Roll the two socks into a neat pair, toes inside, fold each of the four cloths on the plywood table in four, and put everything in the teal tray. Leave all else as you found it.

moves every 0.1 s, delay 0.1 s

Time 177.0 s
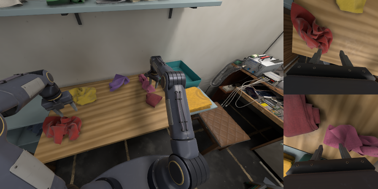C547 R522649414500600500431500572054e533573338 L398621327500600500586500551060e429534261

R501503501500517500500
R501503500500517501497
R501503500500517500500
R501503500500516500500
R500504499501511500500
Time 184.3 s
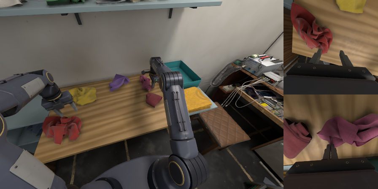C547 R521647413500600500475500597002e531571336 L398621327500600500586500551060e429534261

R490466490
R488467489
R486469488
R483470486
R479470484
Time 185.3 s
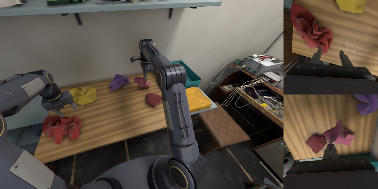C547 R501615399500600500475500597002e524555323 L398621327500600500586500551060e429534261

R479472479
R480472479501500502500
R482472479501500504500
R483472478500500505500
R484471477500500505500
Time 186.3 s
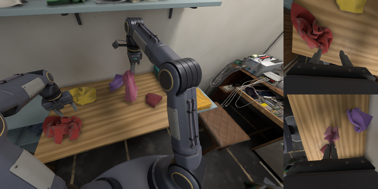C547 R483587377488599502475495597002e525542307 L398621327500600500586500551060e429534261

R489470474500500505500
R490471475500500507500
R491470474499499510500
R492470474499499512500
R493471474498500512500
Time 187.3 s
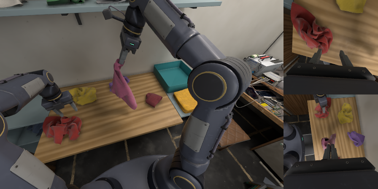C547 R474558353458591500477489597002e539533292 L398621327500600500586500551060e429534261

R500500499499500501500
hold
R501499499
hold
hold
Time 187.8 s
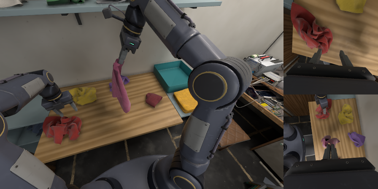C547 R474558352457590499477490597002e539533292 L398621327500600500586500551060e429534261

hold
hold
hold
hold
hold
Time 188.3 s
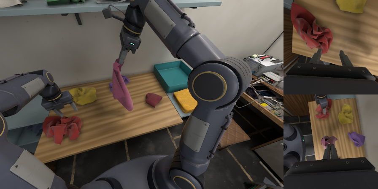C547 R474558352457590499477490597002e539533292 L398621327500600500586500551060e429534261

hold
hold
hold
hold
hold
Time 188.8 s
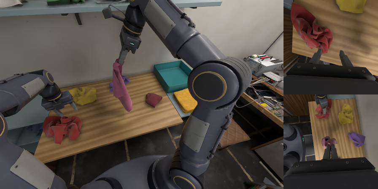C547 R474558352457590499477490597002e539533292 L398621327500600500586500551060e429534261

hold
hold
hold
hold
hold
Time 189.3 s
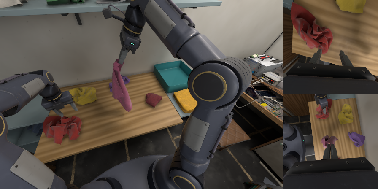C547 R474558352457590499477490597002e539533292 L398621327500600500586500551060e429534261

hold
hold
hold
hold
hold
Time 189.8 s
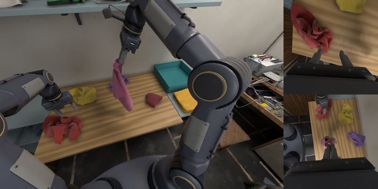C547 R474558352457590499477490597002e539533292 L398621327500600500586500551060e429534261

hold
hold
hold
hold
hold
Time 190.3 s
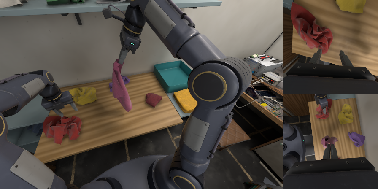C547 R474558352457590499477490597002e539533292 L398621327500600500586500551060e429534261

hold
hold
hold
hold
hold
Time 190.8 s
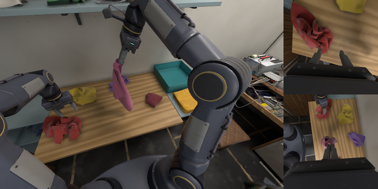C547 R474558352457590499477490597002e539533292 L398621327500600500586500551060e429534261

hold
hold
hold
hold
hold
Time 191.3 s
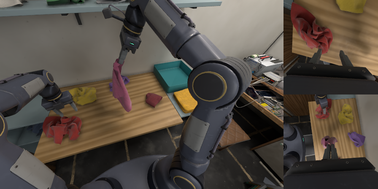C547 R474558352457590499477490597002e539533292 L398621327500600500586500551060e429534261

hold
hold
hold
hold
hold
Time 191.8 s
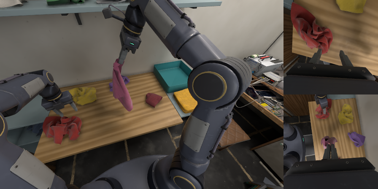C547 R474558352457590499477490597002e539533292 L398621327500600500586500551060e429534261

hold
hold
hold
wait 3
R501500499e500496499 Le503497504
Re502492498 Le503494505
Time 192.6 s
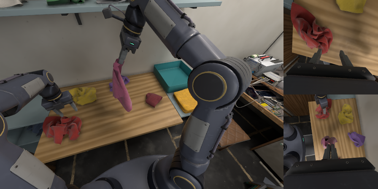C547 R474558352457590499477490597002e539533292 L398621327500600500586500551060e429534261

Re503489498 L501500499e501492505
R500500499501500500500e504488498 Le500491506
Re504486498 Le500489507
Re504483498 Le500487508
Re504481498 Le500485509
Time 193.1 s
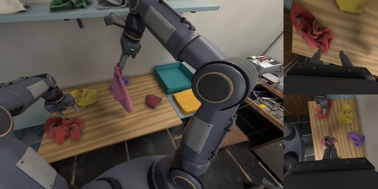C547 R474563352457590500477490597002e541533290 L398626327500600500586500552060e430535263

Re504480498 L500500499e500484510
Re504479498 Le499484511
Re504479499 Le499484512
Re503479500 Le499484512
Re502479500 Le499484512
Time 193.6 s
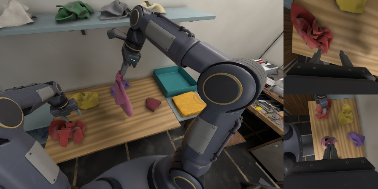C547 R474575352457590500477490597002e544531289 L398638327500600500586500552060e429537270

Re501479500 L501500499e499485512
Re501479500 Le498485512
Re501479501 Le498486512
R501499499e500479502 Le498486512
Re500479502 Le498486513
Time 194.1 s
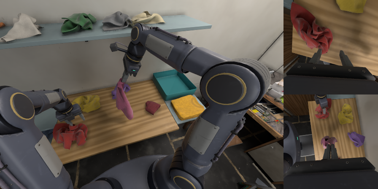C547 R474586352457590500477490597002e545531289 L398649327500600500586500551060e428540276

Re499482502 L500499499e498488511
R501499499e499486502 Le498491509
Re499489502 Le499493507
Re499491502 L501498499e499494505
Le499496503
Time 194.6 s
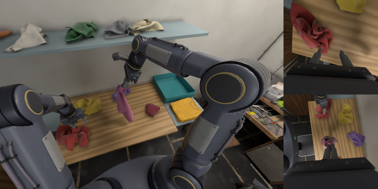C547 R474594352457590500477490597002e545533289 L398657327500600500586500552060e428544280

L500498499
hold
hold
hold
R500499499502492499500 L502498500502497498500
R499499500503484498500 L503497501503493496497
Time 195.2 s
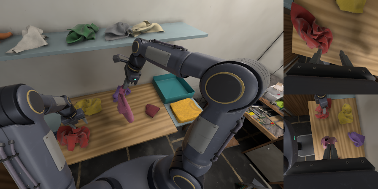C547 R474595352457591499476489596002e545533290 L398658327500600500586500552060e427544280

R499500500504481498500 L503496501503491494500
R499501500504482498500 L504496501504490494500
R499501499504482497500 L505496501504490494500
R499500499504481497500 L505496501504490495497
R499500500504481498500 L504496501503491495500
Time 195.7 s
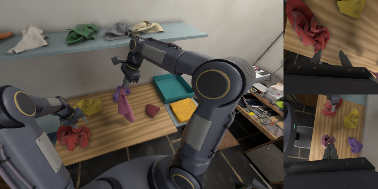C547 R473596353463593492445485582002e541534294 L400657328510599508575488565056e423543277

R500501500504481498500 L505496501503491494500
R500501500504481498500 L505496502504490494500
R499500499504481498500 L505496502504490494500
R499500500504482497500 L506496501504491494500
R500501500504482497500 L506496501504491494497
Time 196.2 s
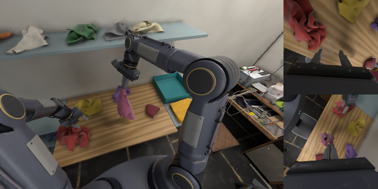C547 R473596353469594488422482559002e538536298 L402656330517597516562477575056e421542274

R499501500504481498500 L506496502504490495500
R500501500504482498500 L506497502503491495500
R500501499504482498500 L506496501503491494496
R499501499504481498500 L506496501504490494500
R499500500504481497500 L507496502504490495500
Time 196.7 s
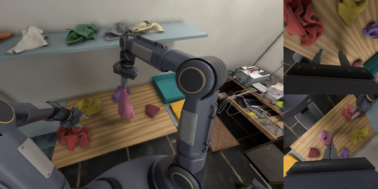C547 R472597353479597486405483525002e534538301 L405654331524593527543465583052e418541269

R500500500504482497500 L507496502503491494497
R500501500503482499500 L507496502502492493500
R500501500503481500500 L507496502502492492500
R500501500502481500500 L508496502502492492500
R500501500502481499500 L508496502501492492500
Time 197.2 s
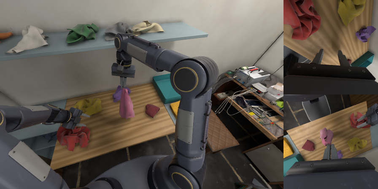C547 R472598354486598486402485490002e532539304 L408652332530589535524457587049e415541267

R499501499502481500500 L508496502501493491500
R499501499503481500500 L508496503501493491497
R500501500503481500500 L509495503501492491500
R500501500502481500500 L510495503501492492500
R500501500502481500500 L510495502501492492500
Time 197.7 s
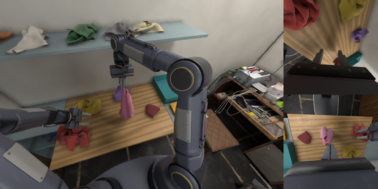C547 R471599354492599486411487456002e530541306 L413650334538582542505453588048e413541266

R500501500503481499500 L510496503501492491500
R500500500503481499500 L510496503502492491500
R499500499502481500500 L510496503502493492497
R500501499502481500500 L510495503501493492500
R501501500502481500500 L510496503501492491500
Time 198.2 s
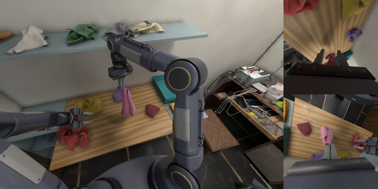C547 R470600355496599488429489430002e529542307 L417649336544575549487452586043e412542265

R500501500502481500500 L510496503501492491500
R499501500503481500500 L510496502501492491500
R500501500503481500500 L510496503501492492500
R500500499502481500500 L511497503501493492496
R501500500502481500500 L511497503501494491500
